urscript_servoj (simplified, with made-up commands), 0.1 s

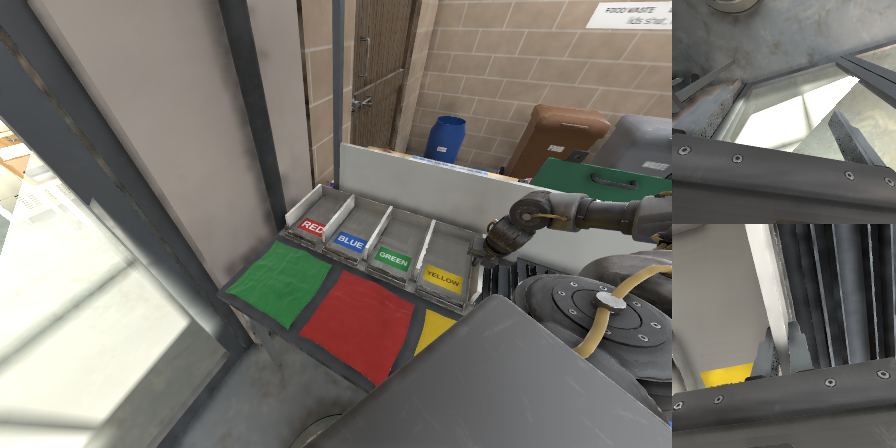R joints 76 103 -105 110 -55 -22 -26, 259 -680 47, 14 -26 -96, -87 -49 0, 12. L joints -9 129 18 129 -67 32 146, 355 436 335, 0 0 -100, 0 100 0, 110. Torso joints 800. Base. Head -32 43. Camera 121 -44 646, 62 -38 -68, -52 -85 0
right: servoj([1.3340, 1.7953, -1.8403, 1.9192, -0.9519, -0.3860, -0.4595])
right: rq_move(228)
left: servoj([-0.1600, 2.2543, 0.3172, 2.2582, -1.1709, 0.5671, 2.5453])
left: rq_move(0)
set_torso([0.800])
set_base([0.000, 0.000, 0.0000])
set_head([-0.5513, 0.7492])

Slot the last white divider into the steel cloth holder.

right: servoj([1.3262, 1.7881, -1.8555, 1.9111, -0.9271, -0.3885, -0.4643])
right: rq_move(255)
set_base([0.000, 0.000, -0.0001])
set_head([-0.5494, 0.7491])
